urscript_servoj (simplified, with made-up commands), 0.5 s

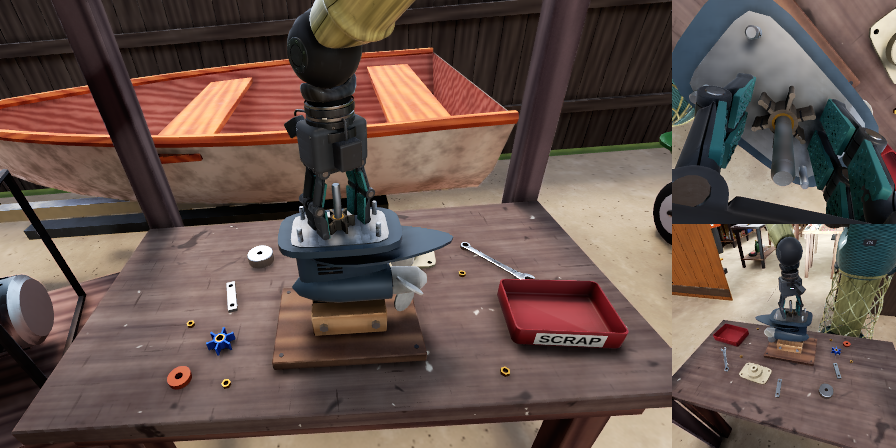R joints 126 36 35 111 -70 -53 12, 698 -219 246, 0 0 -100, 66 -75 0, 58. Torso joints 704. Base. Camera 236 -330 553, 80 20 -56, 20 -98 -7
servoj([2.1920, 0.6283, 0.6059, 1.9297, -1.2163, -0.9182, 0.2102])
rq_move(124)
set_torso([0.704])
set_base([0.000, 0.000, 0.0000])

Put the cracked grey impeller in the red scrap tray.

servoj([2.1929, 0.6291, 0.6054, 1.9298, -1.2140, -0.9180, 0.2080])
rq_move(183)
set_base([0.000, 0.000, 0.0001])
